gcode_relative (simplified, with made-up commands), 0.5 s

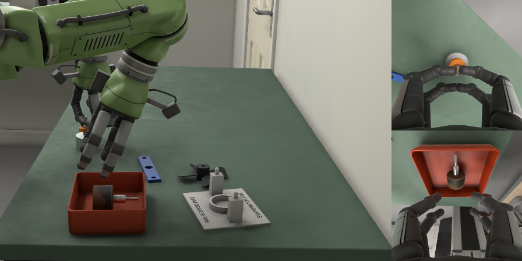R 416 176 951, -40 -7 -91, 17 -99 0, 55, tips 18 -36 146, 18 35 146, -18 35 146, -18 -35 147. L 346 493 893, 0 0 -100, -63 78 0, 5, tips 18 12 129, 18 -9 125, -18 -6 128, -18 6 128. Base. Camera 614 -730 1306, -4 95 -32, 100 5 3

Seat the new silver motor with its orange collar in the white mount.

T1 G91 G1 X1.0 Y1.2 Z-0.5 A0.0 B0.0 C0.0 S54.6
T2 G91 G1 X0.7 Y0.0 Z6.2 A0.0 B0.0 C0.0 S0.0
T2 M100 (thumb) 0.0 5.2 2.8
T2 M100 (index) 0.0 -5.9 1.4
T2 M100 (middle) 0.0 -6.4 4.2
T2 M100 (ring) 0.0 6.4 4.2
